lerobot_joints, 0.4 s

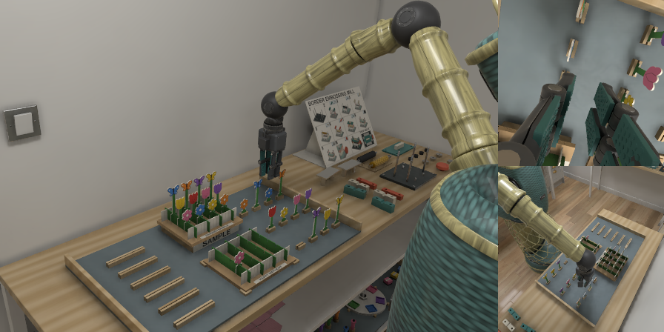R joints 140 29 3 92 -31 -49 104, 775 -458 166, 0 0 -100, -99 16 0, 24. Torso joints 613. Base. Camera 53 749 833, 50 -75 -42, -82 -57 5
{"j1.pos": 140.0, "j2.pos": 28.5, "j3.pos": 2.5, "j4.pos": 92.5, "j5.pos": -31.2, "j6.pos": -49.2, "j7.pos": 103.8, "grip.pos": 21, "t1.pos": 613.2, "forward.pos": 0.0, "left.pos": 0.0, "turn_left.pos": 0.0}

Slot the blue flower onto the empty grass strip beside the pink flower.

{"j1.pos": 134.5, "j2.pos": 31.3, "j3.pos": 2.7, "j4.pos": 86.7, "j5.pos": -32.3, "j6.pos": -48.6, "j7.pos": 100.5, "grip.pos": 21, "t1.pos": 613.6, "forward.pos": -0.1, "left.pos": 0.0, "turn_left.pos": 0.0}
